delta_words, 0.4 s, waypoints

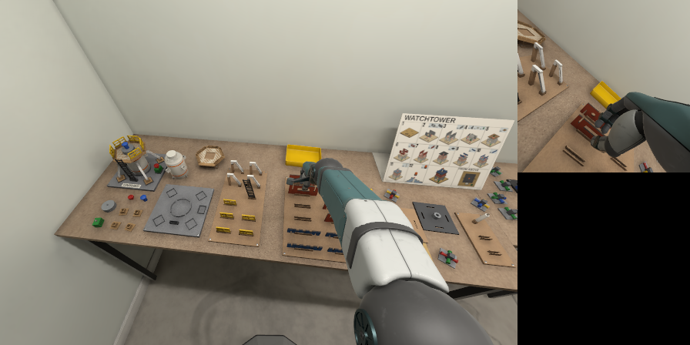R 165 592 437, -3 100 1, 14 0 99, 15, tips 15 32 124, 24 62 126, 6 62 126. Base. Head 91 50. Camera 732, 0 77 64, 100 0 0

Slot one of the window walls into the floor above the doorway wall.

R right 20 down 45 away 48 ccw 1 tipright 2 close 1t499500501i500500500m500500500 B500500500 E499500
